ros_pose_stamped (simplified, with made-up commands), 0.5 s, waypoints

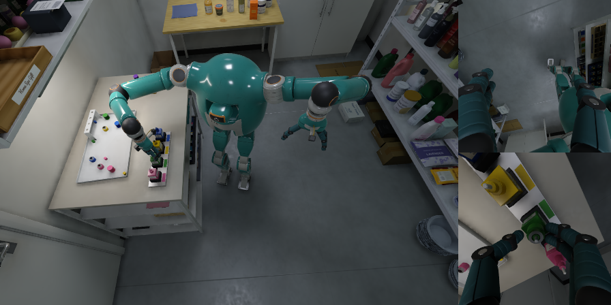R 407 -300 958, 0 1 -100, 25 97 1, 34, tips 0 -26 145, 12 26 146, -12 25 147. L 309 388 1193, 0 0 -100, 0 -100 0, 126, tips 0 75 145, 12 -74 147, -12 -74 147. Base. Camera 818 278 1874, -49 -19 -85, -28 96 -5
right_pose: {position: {x: 0.4071, y: -0.2997, z: 0.9581}, orientation: {x: -0.126, y: -0.992, z: -0.004, w: 0.002}}
right_gripper: {position: 0.0344}
right_thumb: {thumb_x: 0.0000, thumb_y: -0.0262, thumb_z: 0.1451}
right_index: {index_x: 0.0115, index_y: 0.0255, index_z: 0.1465}
right_middle: {middle_x: -0.0115, middle_y: 0.0251, middle_z: 0.1467}
left_pose: {position: {x: 0.3085, y: 0.3881, z: 1.1932}, orientation: {x: 1.000, y: 0.000, z: 0.000, w: 0.001}}
left_gripper: {position: 0.1261}
left_thumb: {thumb_x: 0.0000, thumb_y: 0.0751, thumb_z: 0.1454}
left_index: {index_x: 0.0115, index_y: -0.0740, index_z: 0.1466}
left_middle: {middle_x: -0.0115, middle_y: -0.0740, middle_z: 0.1466}
base: {forward: 0.0000, left: 0.0000, turn_left: 0.000}

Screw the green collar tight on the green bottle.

right_pose: {position: {x: 0.4085, y: -0.2997, z: 0.9578}, orientation: {x: 0.381, y: -0.925, z: -0.005, w: -0.005}}
right_gripper: {position: 0.0346}
right_thumb: {thumb_x: 0.0000, thumb_y: -0.0257, thumb_z: 0.1451}
right_index: {index_x: 0.0115, index_y: 0.0250, index_z: 0.1464}
right_middle: {middle_x: -0.0115, middle_y: 0.0260, middle_z: 0.1466}
left_pose: {position: {x: 0.3084, y: 0.3880, z: 1.1933}, orientation: {x: 1.000, y: 0.000, z: 0.000, w: 0.001}}
base: {forward: -0.0001, left: 0.0000, turn_left: 0.000}
